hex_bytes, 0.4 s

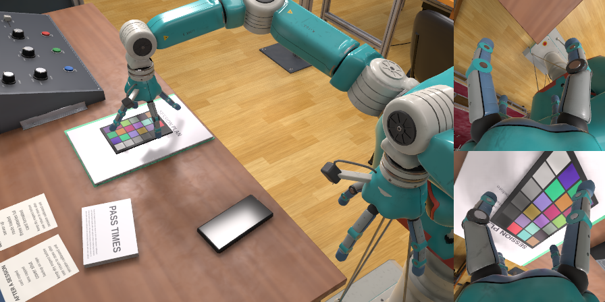R -197 668 833, -4 100 -3, -54 0 84, 123, tips 0 -68 123, 86 0 117, 0 68 123, -88 0 115. L 228 519 382, 0 100 0, -53 0 85, 126, tips 0 73 123, 73 0 123, 0 -73 123, -73 0 123. Camera 703, 0 68 73, 100 -1 0

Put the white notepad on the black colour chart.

9A961665A7D47CDBE106E8008008008498007CA8008008007C38007D2800800800800800800000800800800800800800800800800800800800
